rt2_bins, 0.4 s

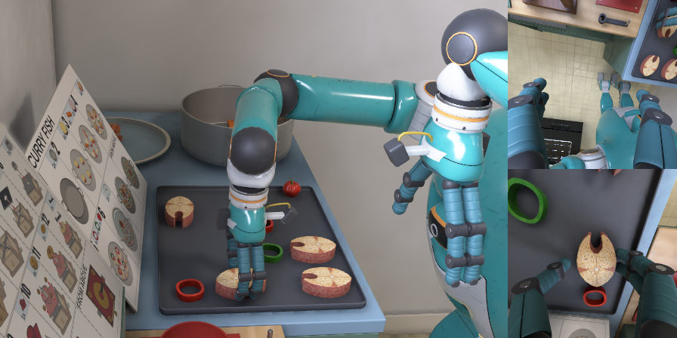R 528 -16 27, 0 -2 -100, -3 100 -2, 64, tips 0 -41 145, 12 40 146, -12 40 147. L 376 244 264, 0 0 -100, 0 -100 0, 126, tips 0 75 145, 12 -74 147, -12 -74 147. Base. Camera 776 783 651, -27 -85 -45, -96 26 8

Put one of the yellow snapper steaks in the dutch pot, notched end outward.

0 128 128 128 128 128 128 140 128 129 128 128 127 128 128 127 128 128 128 128 128 128 128 0 128 128 128 128 128 128 128 128 128 128 128 128
